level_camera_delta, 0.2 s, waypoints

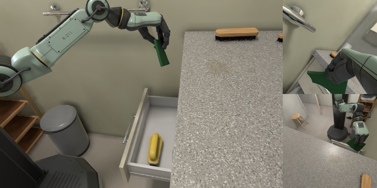R 47 299 659, 42 91 9, 89 -42 19, 0, tips 19 49 148, 28 62 151, 7 62 152, -16 58 146. Camera 1231, -6 64 76, 100 9 0

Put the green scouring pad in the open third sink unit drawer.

R500512500t506537481i496474488m500484491r500500500
